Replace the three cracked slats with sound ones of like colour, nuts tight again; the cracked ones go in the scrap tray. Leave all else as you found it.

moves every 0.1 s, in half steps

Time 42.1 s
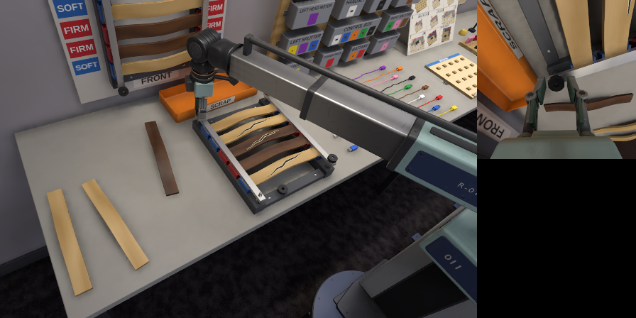C550 R497667434500600500524500403039e517609419

R500500500500372500470
R500500500500362500500
R500500500500358500500
R500500500500358500500
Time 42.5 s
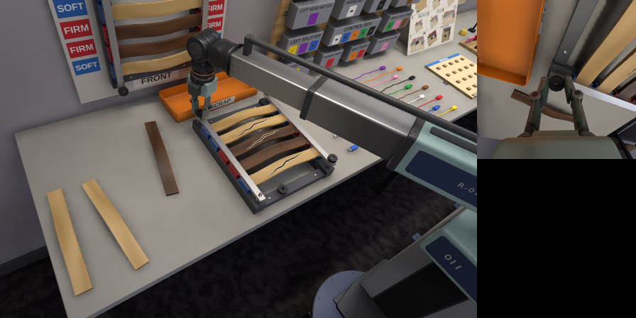C550 R498667434500600500590500456028e517609419

R500500500500358500500
R500500500500358500500
R500500500500358500500
R500500500500358500500
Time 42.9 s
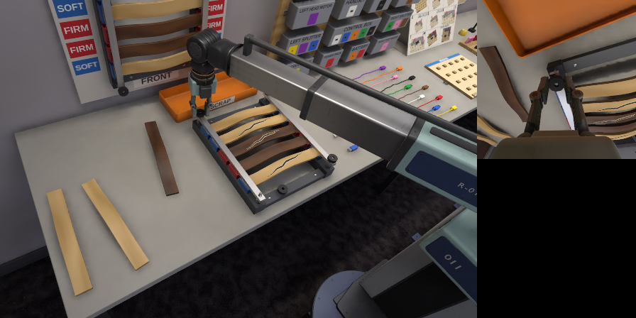C550 R498667434500600500592500540028e517608419

R500500500500358500500
R500500500500358500500
R500500500498358500500
R500500500498358500500
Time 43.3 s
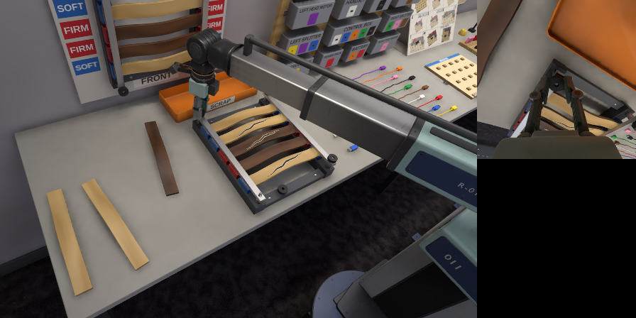C550 R498667434500600501529499596028e518608419

R500500500498358500500
R500500500500358500500
R500500498500360500500
R500500498500360498500
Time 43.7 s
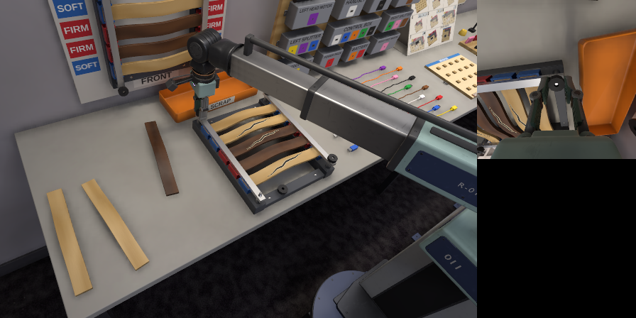C550 R498667434500600500445500584028e518608419

R500500498500358498500
R500500498500358498500
R500500498500358498500
R500500498500358498500
